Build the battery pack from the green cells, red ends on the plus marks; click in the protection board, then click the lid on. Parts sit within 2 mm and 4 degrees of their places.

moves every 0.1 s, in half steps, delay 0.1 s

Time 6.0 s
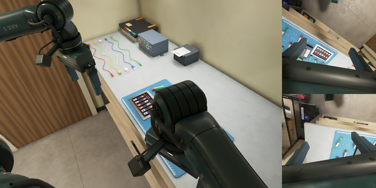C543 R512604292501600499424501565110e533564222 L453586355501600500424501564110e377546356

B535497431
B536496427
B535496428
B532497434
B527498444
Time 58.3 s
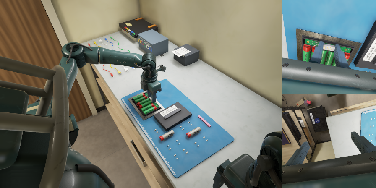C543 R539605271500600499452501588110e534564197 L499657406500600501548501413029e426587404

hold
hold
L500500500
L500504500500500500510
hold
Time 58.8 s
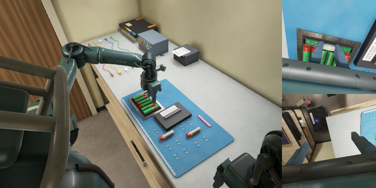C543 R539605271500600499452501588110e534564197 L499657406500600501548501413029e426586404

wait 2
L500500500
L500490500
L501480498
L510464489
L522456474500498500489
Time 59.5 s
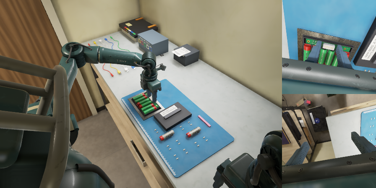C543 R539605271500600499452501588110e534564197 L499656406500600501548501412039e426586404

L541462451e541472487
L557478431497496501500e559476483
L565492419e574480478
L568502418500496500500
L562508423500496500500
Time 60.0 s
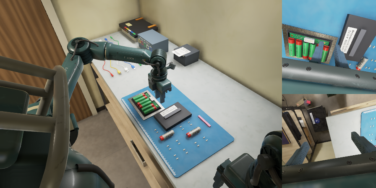C543 R539605271500600499452501588110e534564197 L511648393500600500550500414028e438581401

L553514436
L535512457
L519508477
L507504492
hold
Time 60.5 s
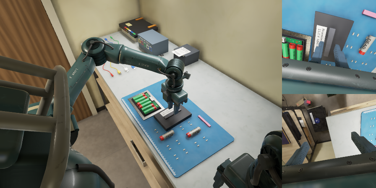C543 R539605271500600499452501588110e534564197 L523650379500600500552501415028e451580395

hold
hold
L500500500500498500500
L497502501
L495510502
L491520501
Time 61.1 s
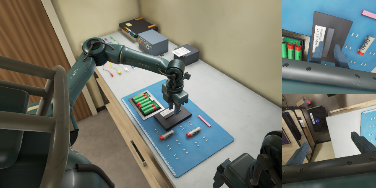C543 R539605271500600499452501588110e534564197 L523651379500600500553500415028e452580395

L493524502
L497520501
L500514500
L500508500500500500480
hold
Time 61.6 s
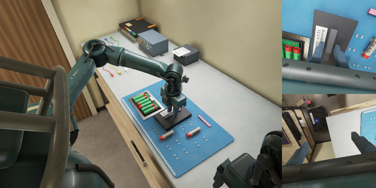C543 R539605271500600499452501588110e534564197 L522655379500600500553500415028e451582396

hold
hold
L500498500
L500488500
L500476500
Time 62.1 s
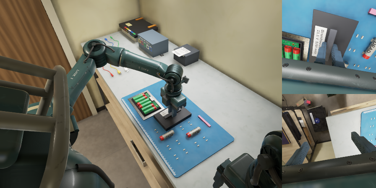C543 R539605271500600499452501588110e534564197 L522656379500600500553500415015e451582396

L500456500
L500444500501500498500
L494448504501492498500
L486466510499482497500e478478503
L473484522499462497500
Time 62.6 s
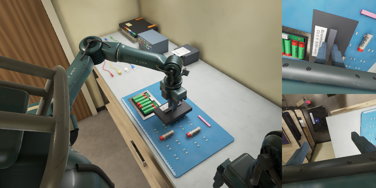C543 R539605271500600499452501588110e534564197 L521645379501600500554500416015e449578396

L461494531499446497500
L454500534498436499500
L452500538498434499500
L450500539498432499500
L450498539498430499500
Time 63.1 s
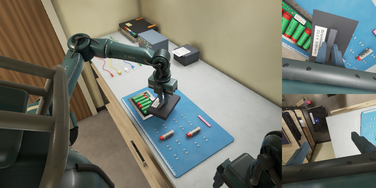C543 R539605271500600499452501588110e534564197 L511643387503600500586497450015e437577400

L450498539498430499500
L450500537498430499500
L450502537498430499500e438524512
L450506537498432499500e443526509
L455516535496438499500
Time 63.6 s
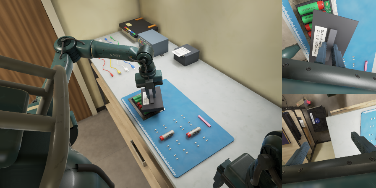C543 R539605271500600499452501588110e534564197 L498643396505600500599495510015e421580403

L462522529496448499500
L476522519498466499500e471526504
L488516510500482500500e482522504
L494510504500492500500
hold
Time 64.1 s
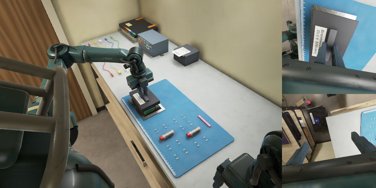C543 R539605271500600499452501588110e534564197 L490648403506600500588495548015e412587404

hold
hold
L504510495
L507522492499502497500
L506522494
L503514497
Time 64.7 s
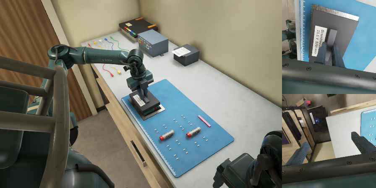C543 R539605271500600499452501588110e534564197 L490651402506600500587495548015e412587405

L505506498
L510504495
L510504497501500504500
L505506498499500508500
L503508499499500508500
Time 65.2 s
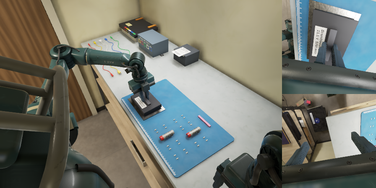C543 R539605271500600499452501588110e534564197 L491653401505600500587495548015e415587405

L500512500500500506500
L500526500499500504500
L500534500
L500534500
hold
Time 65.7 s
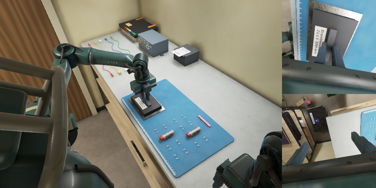C543 R539604270500600500452501588110e534564197 L492655401501600500588499548015e418587405

L500532500
hold
L500530500
L500512500
L500496500
L500492500
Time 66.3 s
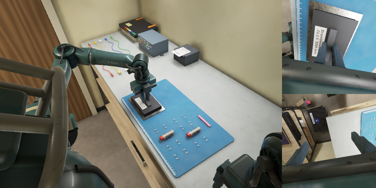C543 R539605271500600499452501588110e534564197 L492655401500600500588500548015e418587405

hold
hold
hold
L500500500
L500504500500500500510
hold
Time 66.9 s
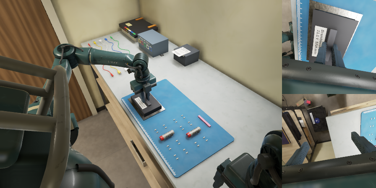C543 R539605271500600499452501588110e534564197 L492654401500600500588500548015e418587405

hold
hold
L500498500500500500540
L500484500500500500540
L500464500500500500540
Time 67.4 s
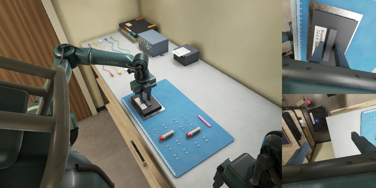C543 R539605271500600499452501588110e534564197 L492655402500600500588500548034e418587405

L500434500502500501540e498476495
L498414499501500503540e496468492
L500402500500500500540e501468492
L500408500500500500540e501472492
L500424500
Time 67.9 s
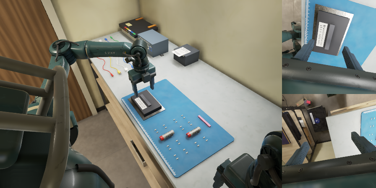C543 R539605271500600499452501588110e534564197 L492637401500600500587500548079e417582403

L500446500
L500470500
hold
hold
hold
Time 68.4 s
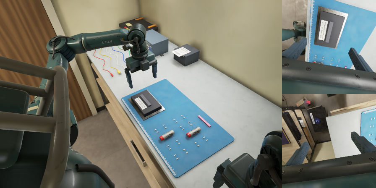C543 R539605271500600499452501588110e534564197 L492625401500600500588500548110e417578402

hold
hold
hold
hold
hold
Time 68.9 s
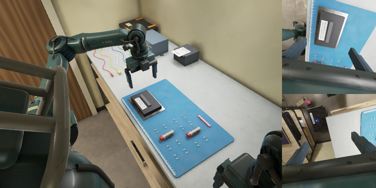C543 R539605271500600499452501588110e534564197 L492625401500600500588500548110e417578402

hold
hold
hold
hold
hold
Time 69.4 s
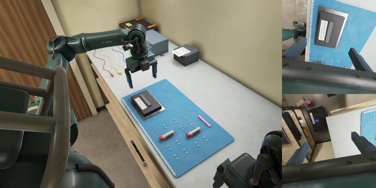C543 R539605271500600499452501588110e534564197 L492625401500600500588500548110e417578402

done
